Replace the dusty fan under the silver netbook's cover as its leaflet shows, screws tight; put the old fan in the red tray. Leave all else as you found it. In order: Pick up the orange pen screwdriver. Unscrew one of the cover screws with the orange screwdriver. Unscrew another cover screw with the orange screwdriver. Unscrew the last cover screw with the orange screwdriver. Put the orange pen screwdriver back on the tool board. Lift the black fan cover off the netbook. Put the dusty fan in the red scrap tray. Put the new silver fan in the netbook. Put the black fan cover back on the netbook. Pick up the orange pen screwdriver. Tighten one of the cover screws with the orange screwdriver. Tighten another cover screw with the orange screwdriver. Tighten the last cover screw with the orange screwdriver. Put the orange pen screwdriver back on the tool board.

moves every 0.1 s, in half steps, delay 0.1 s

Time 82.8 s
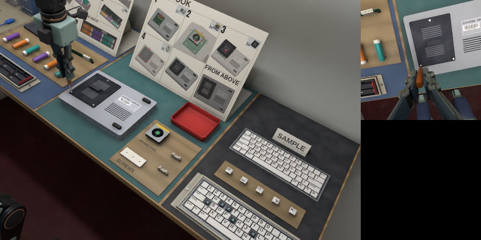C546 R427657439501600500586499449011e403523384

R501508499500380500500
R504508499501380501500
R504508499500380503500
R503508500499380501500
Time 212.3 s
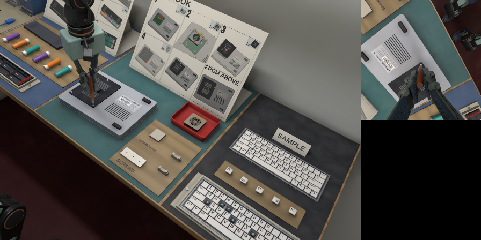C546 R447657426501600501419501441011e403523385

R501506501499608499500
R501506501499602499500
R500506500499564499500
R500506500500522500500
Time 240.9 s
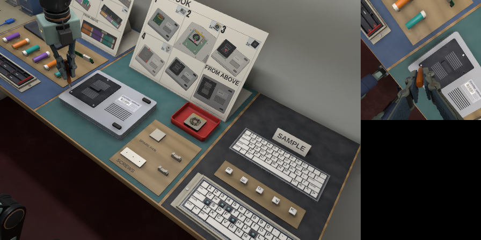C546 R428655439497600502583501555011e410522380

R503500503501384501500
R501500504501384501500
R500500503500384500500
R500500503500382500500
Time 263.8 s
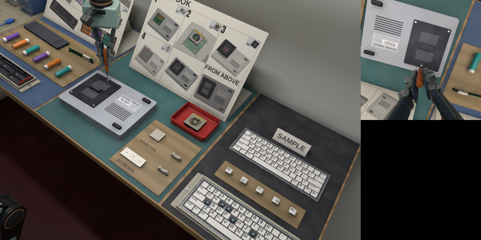C546 R454655458502600494400502496011e389547415

R497500497500382503500
R499500499500384503500
R499500499501382501500
R499500499501384501500
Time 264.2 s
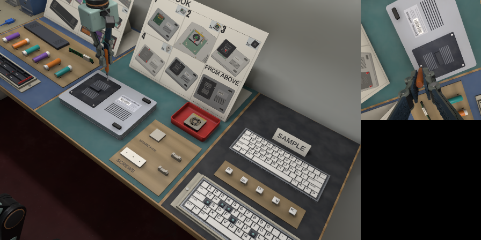C546 R454655457505600497440501420011e393541409

R499498496500382500500
R500500497500382500500
R500500497500384503500
R503500497500384503500
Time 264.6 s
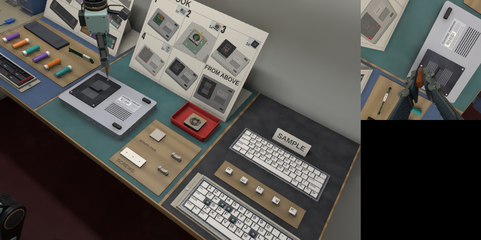C546 R453655457506600502525501403011e400535402

R503500497501384501500
R501500499501382501500
R501500499500384503500e539502483
R503500500500382503500
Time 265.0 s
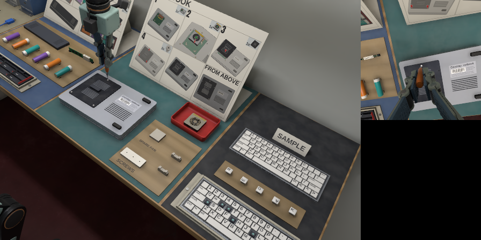C546 R454655456501600505591501459011e410534396

R503502500501382501500
R503500500503382500500
R501500501501382501500
R503500503500382500500
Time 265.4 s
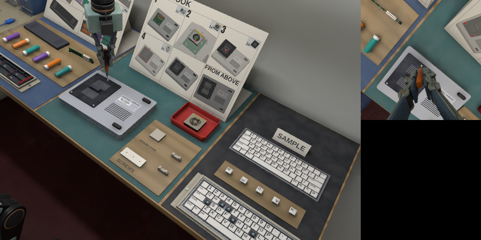C546 R454655456496600504589502545011e419535393

R503502503500384500500
R500500503501382501500
R500500503501384501500
R500500503501384501500
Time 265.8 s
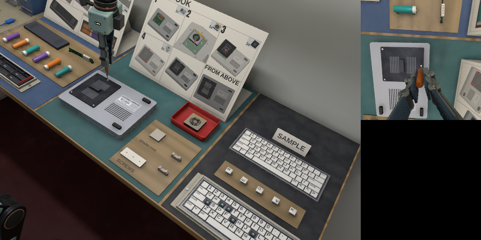C546 R455655457494600499520502598011e426539391

R499500501501382501500
R499500501500390500500
R499500501500432500500
hold
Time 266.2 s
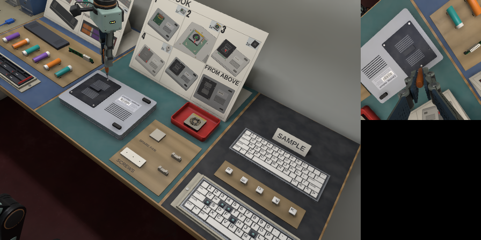C546 R454655457497600495438502579011e432542389

hold
R500500500500500500500
hold
hold
R500504500
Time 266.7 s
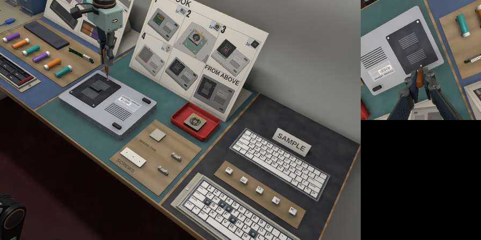C546 R454655458497600495430502572011e432542389

R501508499
R501510499
R500510500500508500500
R500508500500550500500
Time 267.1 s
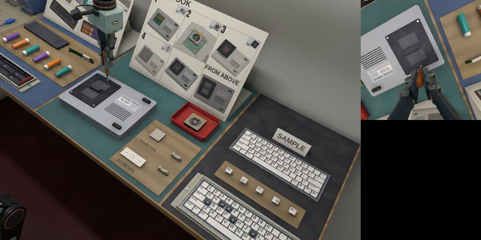C546 R454657458497600495430502572011e433543389

R501508499500594500500
R500508497499614499500e471486513
R500508497499618499500
R497508497499620499500
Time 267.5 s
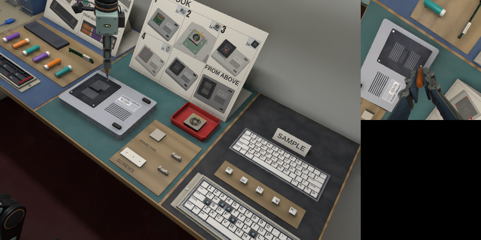C546 R455657457494600499492501600011e429541390

R497508497499620499500
R497508497497618500500
R497508497497620500500
R496508498497620500500
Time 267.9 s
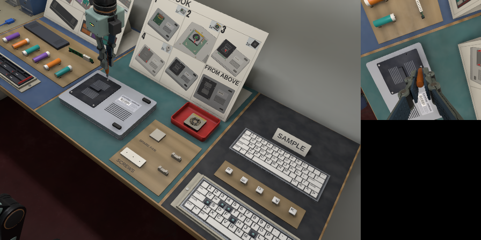C546 R455657457495600504573501568011e423537392

R496508498497620500500
R494508500497618500500
R494508500497618500500
R496508501500620500500
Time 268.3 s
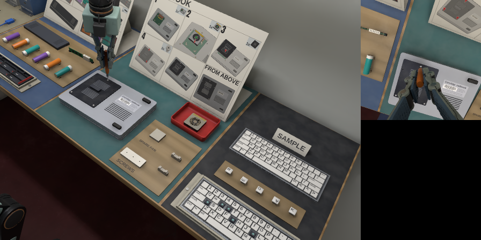C546 R454657456500600506599501486011e414535395

R496508501500620500500
R496508501500620500500e452512534
R494508503499620501500e452516536
R496508504500618500500
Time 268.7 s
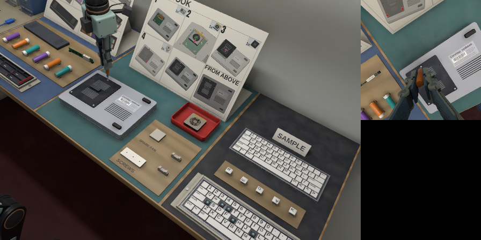C546 R454657457504600504551501414011e404535401

R497508503499618499500
R498508504499620499500
R498508504500620500500
R500508503501620499500
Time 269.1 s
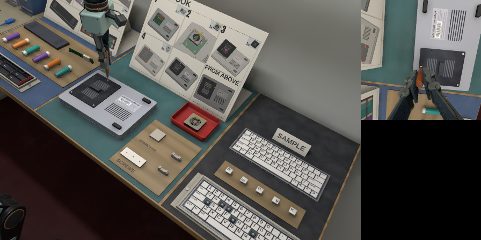C546 R454657457505600499465501406011e396539408

R501508504500618497500
R501508504499618499500
R501508504499618499500
R503508503500618497500
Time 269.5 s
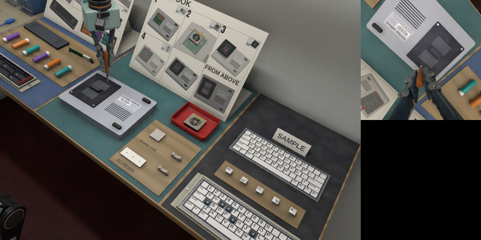C546 R454657458502600494405500469011e391546414

R501506501500612497500e481532523
R501498501500570497500
R500488500500516497500
R499486499501456499500
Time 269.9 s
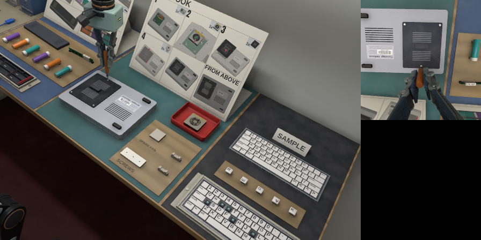C546 R454656458499600494405501531011e388551418

R497494500500408500500
R499500501500386500500
R497500500500382500500
R497500497500382503500
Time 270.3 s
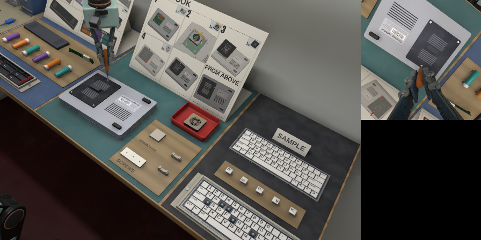C546 R454655458504600495407502464011e389546414

R499500499500382503500
R499500499501382501500
R499498499501382501500
R500500497500382500500
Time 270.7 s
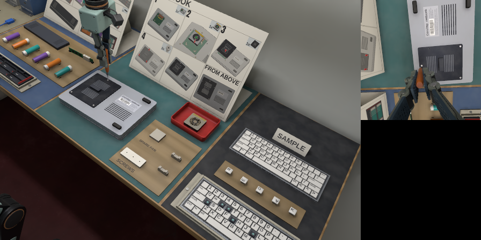C546 R453655457506600499470501405011e394539408

R500500497501382501500
R500500497500384503500e535486473
R503498497500382503500
R501502499500384500500
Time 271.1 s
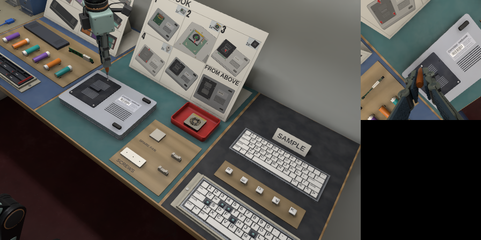C546 R454655457504600504555501417011e402535401

R501500499501382501500
R501500499501384501500
R504500499501382501500
R503500500501382501500
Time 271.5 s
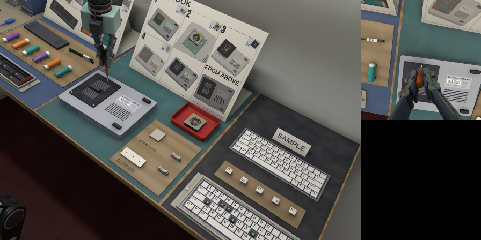C546 R454655456499600506600501491011e411534396

R501500501500382500500
R501500501500384500500
R501500501501384501500
R501502501501382501500
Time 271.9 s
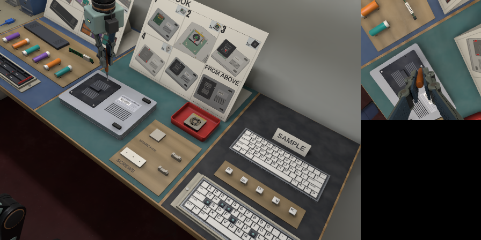C546 R454655457495600503569501572011e420536392

R503500503500382500500
R500500503500382500500e521516499
R500500503501382501500
R499502501501384501500
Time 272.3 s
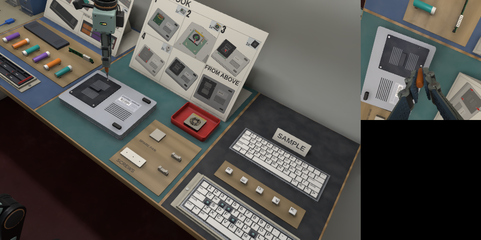C546 R454655457495600498487502599011e427539391

R499502501500392500500
R499500501500432500500
R500500500500476500500
R500500500
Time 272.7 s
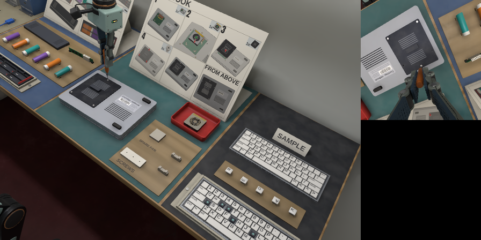C546 R454655458497600495431502572011e431541390

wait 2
R499504501
R499508501
R500510500
R500510497500506500500
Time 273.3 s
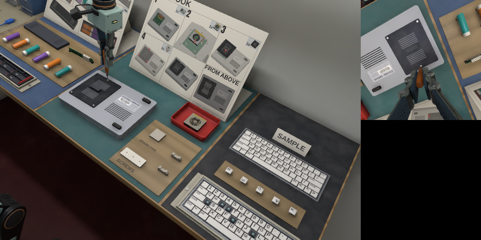C546 R454656458497600495431502572011e431542390

R500510497500548500500
R500510497500594500500
R500510497497614500500
R500510497497620500500
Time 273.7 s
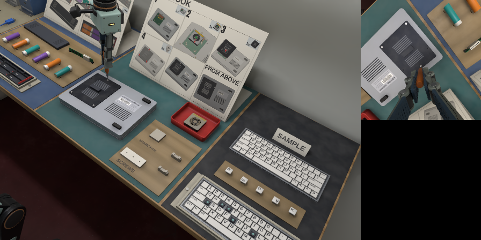C546 R454657457496600497460501592011e430541390

R500510497499620499500
R499510496499620499500
R499510496497618500500
R497510497497618500500
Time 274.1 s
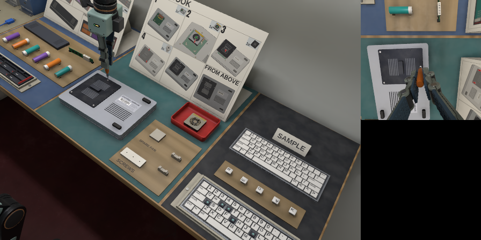C546 R455657457495600502547500589011e424538392

R496510496497620500500e458490520
R494510497499620501500e455492522
R496510498499620501500
R496510498497620500500
